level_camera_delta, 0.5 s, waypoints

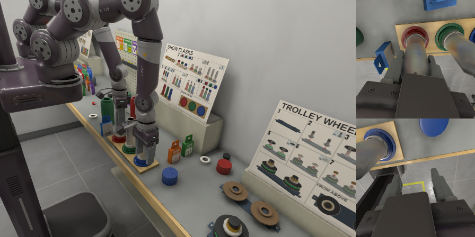R -76 468 580, -1 100 0, 67 1 -74, 61. L -233 462 839, 0 100 0, 44 0 -90, 47. Base. Camera 598, 5 46 89, 99 -10 0

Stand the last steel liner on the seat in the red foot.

R500500500500500500500 L499519500500500500492 B500501500
